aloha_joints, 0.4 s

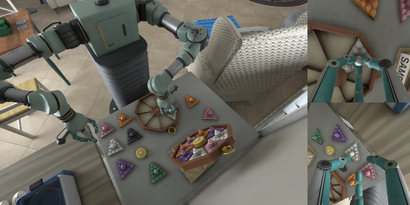R joints 113 74 -123 125 -125 70 21, 452 -352 133, 36 9 -93, -89 -24 -38, 46, tips 0 -31 146, 26 15 146, -27 16 147. L joints 89 15 -109 98 -138 99 98, 513 73 45, 22 21 -95, 73 62 30, 16, tips 0 16 146, 14 -8 146, -13 -7 145. Torso joints 358. Base. Camera 792 -199 763, -45 26 -85, 55 83 -3
[1.551, 0.255, -1.906, 1.710, -2.416, 1.727, 1.707, 0.11, 0.000, 0.016, 0.146, 0.014, -0.008, 0.146, -0.013, -0.007, 0.145, 1.973, 1.284, -2.154, 2.184, -2.189, 1.222, 0.368, 0.32, 0.000, -0.031, 0.146, 0.026, 0.015, 0.146, -0.027, 0.016, 0.147, 0.358, 0.000, 0.000, 0.000]

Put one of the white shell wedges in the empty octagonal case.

[1.534, 0.252, -1.911, 1.700, -2.427, 1.717, 1.712, 0.01, 0.000, -0.003, 0.136, -0.007, 0.007, 0.131, 0.007, 0.005, 0.131, 1.973, 1.284, -2.154, 2.184, -2.188, 1.222, 0.368, 0.33, 0.000, -0.031, 0.146, 0.027, 0.015, 0.147, -0.027, 0.016, 0.147, 0.358, 0.000, 0.000, 0.000]
